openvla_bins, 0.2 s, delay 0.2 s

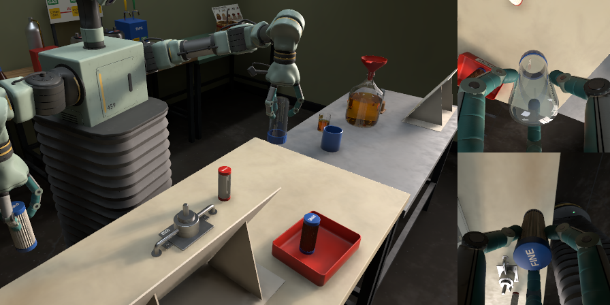R -449 138 776, -2 87 49, -37 -46 81, 33, tips 0 -26 145, 21 12 145, -20 12 145. L 151 -122 1084, -2 87 49, -32 -47 82, 48, tips 0 32 146, 29 -15 146, -27 -15 145. Base. Camera 724, 2 -87 -49

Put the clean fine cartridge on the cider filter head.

159 119 145 128 128 128 32 128 123 132 134 132 134 122 131 134 128 128 128 128 128 128 60 128 128 128 128 128 128 128 128 128 128 128 128
